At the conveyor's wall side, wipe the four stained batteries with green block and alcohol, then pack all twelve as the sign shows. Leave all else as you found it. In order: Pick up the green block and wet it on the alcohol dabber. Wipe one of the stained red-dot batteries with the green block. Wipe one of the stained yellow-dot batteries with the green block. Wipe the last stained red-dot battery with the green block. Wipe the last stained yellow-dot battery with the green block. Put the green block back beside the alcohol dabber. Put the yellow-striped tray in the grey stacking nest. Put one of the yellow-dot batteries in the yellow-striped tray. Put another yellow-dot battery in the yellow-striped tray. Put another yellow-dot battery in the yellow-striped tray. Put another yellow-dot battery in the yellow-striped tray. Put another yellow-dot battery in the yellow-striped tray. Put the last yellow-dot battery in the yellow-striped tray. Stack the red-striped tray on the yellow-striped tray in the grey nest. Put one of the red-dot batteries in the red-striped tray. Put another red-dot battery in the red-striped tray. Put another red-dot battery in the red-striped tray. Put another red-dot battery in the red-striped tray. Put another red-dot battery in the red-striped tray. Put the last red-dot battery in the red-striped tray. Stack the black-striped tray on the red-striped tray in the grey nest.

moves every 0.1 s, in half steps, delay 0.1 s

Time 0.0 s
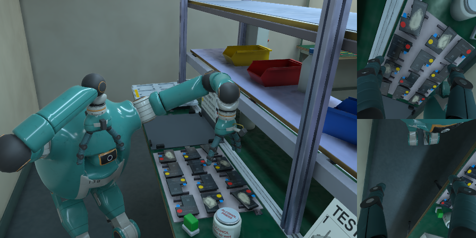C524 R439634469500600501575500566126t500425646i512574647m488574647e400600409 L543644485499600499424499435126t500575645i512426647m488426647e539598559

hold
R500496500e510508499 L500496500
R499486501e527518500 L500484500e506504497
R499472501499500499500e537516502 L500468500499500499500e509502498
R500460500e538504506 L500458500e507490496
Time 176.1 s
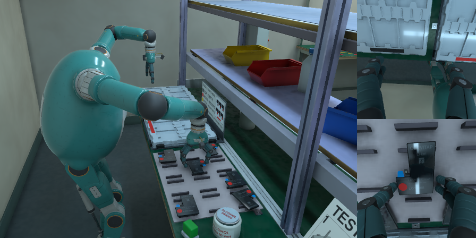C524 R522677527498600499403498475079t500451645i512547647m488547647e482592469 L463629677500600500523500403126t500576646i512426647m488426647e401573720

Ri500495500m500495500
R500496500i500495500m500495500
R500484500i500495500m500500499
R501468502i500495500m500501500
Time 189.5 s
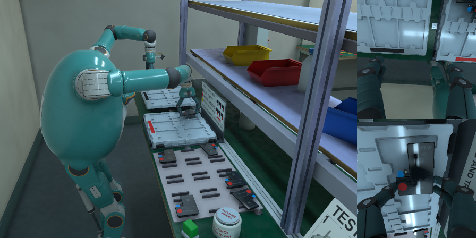C524 R516668640512599495597490523070t500453645i512541647m488541646e493598570 L463629677500600500523500403126t500576646i512426647m488426647e401573720

hold
R497508503503500501500
R494514507506500504500
R494516507506498504500
R498514505504498505500
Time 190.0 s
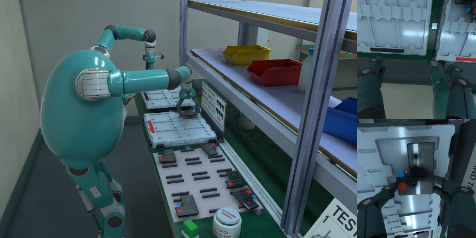C524 R516670640510599497597491523070t500453645i512541647m488541646e494599569 L463629677500600500523500403126t500576646i512426647m488426647e401573720

R497516503
R499514503
R499508503
hold
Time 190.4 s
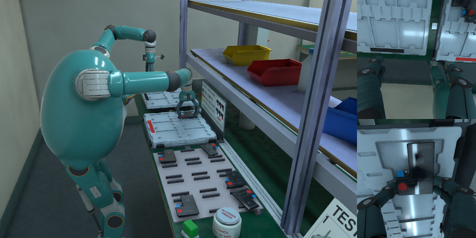C524 R515673641508600499597493523070t500453645i512540647m488541646e493602570 L463629677500600500523500403126t500576646i512426647m488426647e401573720

R501504502
hold
hold
Rt500508500i500495500m500495500
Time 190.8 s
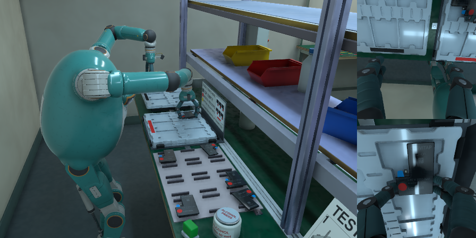C524 R515673641508600499597493523070t500453645i512540647m488541646e493602570 L463629677500600500523500403126t500576646i512426647m488426647e401573720

Rt500503500i500498500m500498500
Rt500499500i500501500m500501500
Rt500498500i500502500m500502500
Rt500497500i500504500m500503500
Rt500496500i500505500m500505500
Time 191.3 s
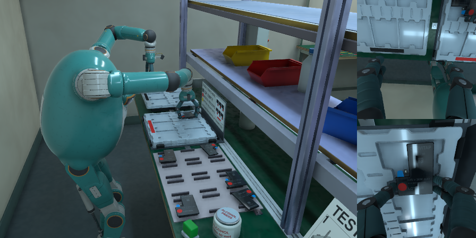C524 R515673641508600499597493523073t500451645i512541647m488542647e493602570 L463629677500600500523500403126t500576646i512426647m488426647e401573720

Rt500493500i500512500m500509500
Rt500493500i500514500
Rt500492500i500515500m500505500
Rt500492500i500517499
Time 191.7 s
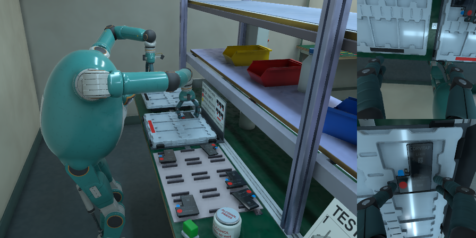C524 R515673642508600499597493523080t500449646i512542647m488551647e493602570 L463629677500600500523500403126t500576646i512426647m488426647e401573720

Rt500491500i500519499
Rt500490499i500520498
Ri500522498
Rt500492498i500503499
Ri500493501
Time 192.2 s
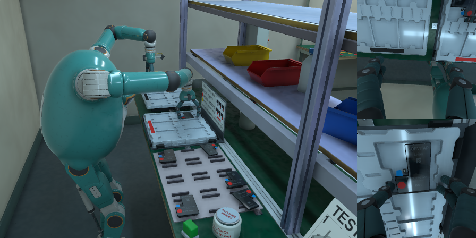C524 R516673642508600499597493523093t500445646i512560646m488551647e493602570 L463629677500600500523500403126t500576646i512426647m488426647e401573720

Ri500490501
R496500500i500493501
R496486500501500504500
R498470494502494510500t500493500
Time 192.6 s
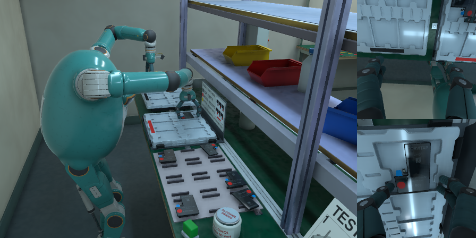C524 R516673642508600499597493523090t500445645i512553646m488551647e493602570 L463629677500600500523500403126t500576646i512426647m488426647e401573720

R503464475500470511500
R514470452499444509500t500504501
R520484435498420507500t500509501e536486431
R524496422499406503500e534490421
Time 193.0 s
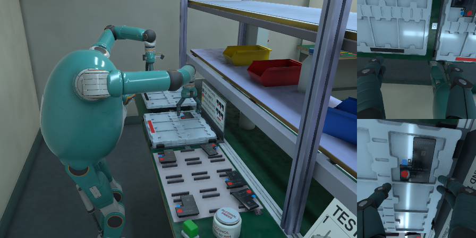C524 R516666637501600500590499543095t500439645i512552647m488551647e497599564 L463629677500600500523500403126t500576646i512426647m488426647e401573720

R523502416498400501500t500505500e530494416
R523500416498398501500e524494418
R523504416498396501500e519498420
R524500418498398501500e515496421
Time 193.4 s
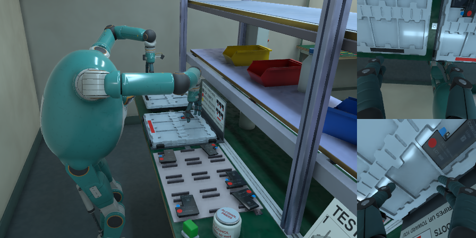C524 R522666619500600500539500592087t500447645i512552647m488551647e503597546 L463629677500600500523500403126t500576646i512426647m488426647e401573720

R523500416498398501500e509494424
R523502416498398501500
R526498417498398501500
R523502416496398501500
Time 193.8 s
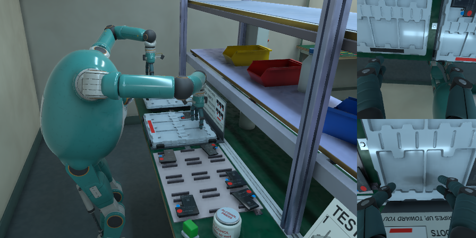C524 R527666601501600501465500594086t500447645i512552647m488551647e506596529 L463629677500600500523500403126t500576646i512426647m488426647e401573720

R522500419498398501500
R524500418498396501500e493490432
R523500416498396501500e490488435
R523500416498398501500e486492437
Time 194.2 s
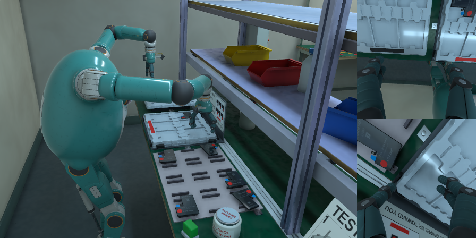C524 R533666584500600500410500544086t500447645i512552647m488551647e505596514 L463629677500600500523500403126t500576646i512426647m488426647e401573720

R524500422500404500500e484494442
R520504430498412501500e486496452
R514510452498438501500e490500469
R507516474500466500500
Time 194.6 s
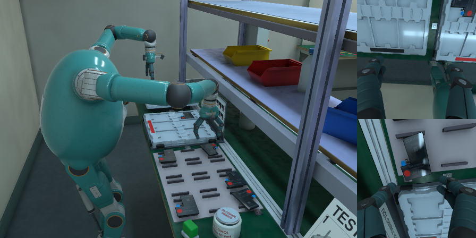C524 R538666567500600500403500476086t500447645i512552647m488551647e502594501 L463629677500600500523500403126t500576646i512426647m488426647e401573720

R503512490
R501506497
R501500502498500501500
hold
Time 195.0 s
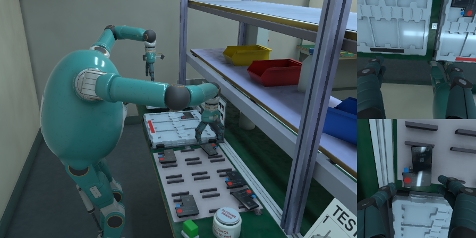C524 R539668563500600500408500461086t500447645i512552647m488551647e501595499 L463629677500600500523500403126t500576646i512426647m488426647e401573720

R500500500500500500500
hold
hold
hold
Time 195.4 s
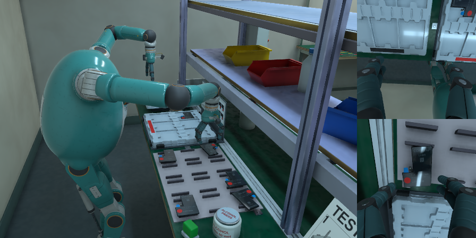C524 R539668563500600500408500461086t500447645i512552647m488551647e501595499 L463629677500600500523500403126t500576646i512426647m488426647e401573720

R498514501500498500500
R498528501499498503500
R498534501499498503500
R501530502
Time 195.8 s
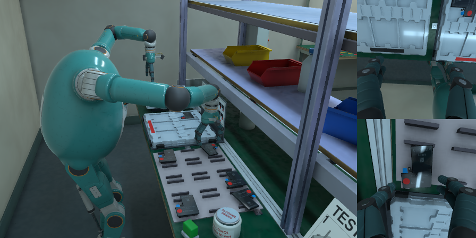C524 R538671563499600500408499460086t500447645i512552647m488551647e501597500 L463629677500600500523500403126t500576646i512426647m488426647e401573720

R500528500
R499524498
hold
R500504500
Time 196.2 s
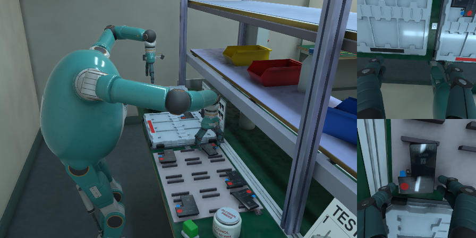C524 R538677563499600500408499460086t500447645i512552647m488551647e501600501 L463629677500600500523500403126t500576646i512426647m488426647e401573720

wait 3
Rt500504500i500495500m500495500
hold
Ri500495500m500495500
Rt500503500i500495500m500495500
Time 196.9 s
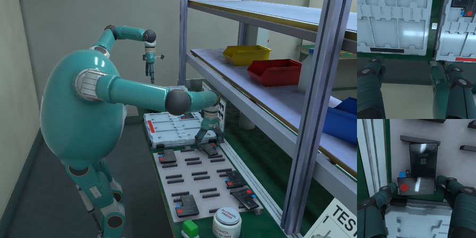C524 R538678563499600500408499460081t500450645i512549646m488548647e501600501 L463629677500600500523500403126t500576646i512426647m488426647e401573720

Ri500495500m500495500
Rt500502500i500495500m500495500
Rt500503500i500495500m500495500
Rt500499500i500495500m500495500
